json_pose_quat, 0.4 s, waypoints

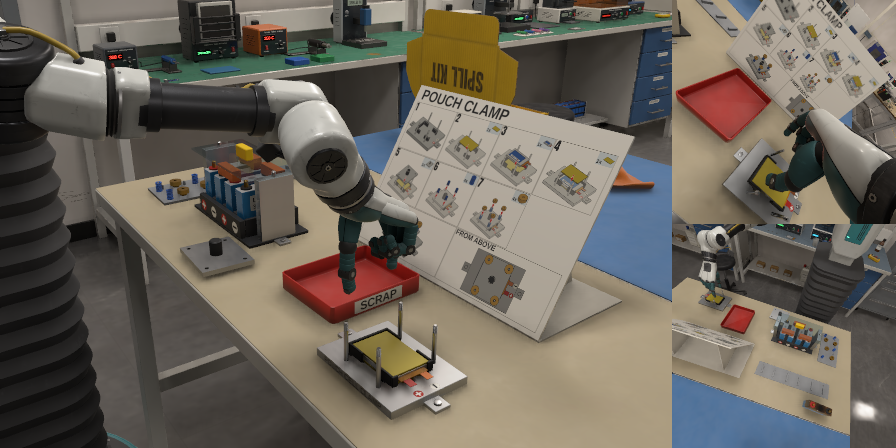R 401 -618 116, 1 1 -100, 98 21 1, 45, tips 15 6 125, 15 88 125, 6 43 74, -10 40 66, -21 39 60. Base. Camera -69 -1230 514, 52 76 -40, 82 -57 -1
{"arm": {"position": [0.401, -0.618, 0.116], "rotation": [0.003, 0.629, 0.777, 0.006], "gripper": 0.045, "thumb": [0.015, 0.006, 0.125], "index": [0.015, 0.088, 0.125], "middle": [0.006, 0.043, 0.074], "ring": [-0.010, 0.040, 0.066], "little": [-0.021, 0.039, 0.060]}, "base": [0.000, 0.000, 0.000]}

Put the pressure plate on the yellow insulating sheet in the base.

{"arm": {"position": [0.406, -0.512, 0.126], "rotation": [-0.004, 0.434, 0.900, 0.027], "thumb": [0.015, 0.006, 0.124], "little": [-0.021, 0.039, 0.059]}}
